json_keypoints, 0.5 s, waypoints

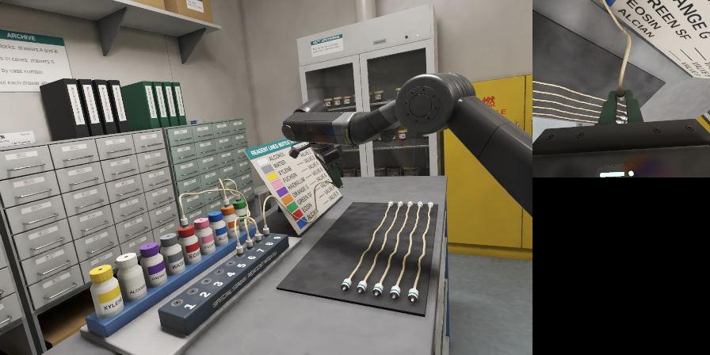R 663 -386 136, -12 -35 -93, 64 -75 19, 13. Base. Camera 331 519 356, 53 -82 -19, -85 -52 -13
{"arm": {"points": [677.8, -344.5, 247.3, 652.5, -373.7, 132.4, 673.6, -398.5, 138.9]}, "base": [0.0, 0.0, 0.000]}

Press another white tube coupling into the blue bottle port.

{"arm": {"points": [733.5, -213.4, 291.0, 762.2, -217.6, 174.2, 768.5, -236.2, 178.1]}, "base": [-0.2, -0.2, 0.000]}
